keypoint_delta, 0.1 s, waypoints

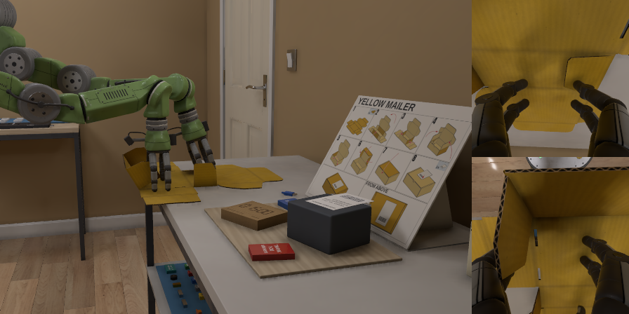R -218 326 1362, 1 100 1, -26 0 97, 101, tips 18 -58 147, 18 59 147, -18 58 146, -18 -58 146. L -97 310 1505, 29 96 5, -25 3 97, 71, tips 18 43 146, 18 -44 146, -18 -44 146, -18 44 147. Base. Camera 1123, 0 18 98, 100 0 0

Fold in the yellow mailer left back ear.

R499512499496499504499499496t501501500i500498501m500500500r500504500 L497482515501499497499500506t500500500i500500500m500499500r500500500 B500500500
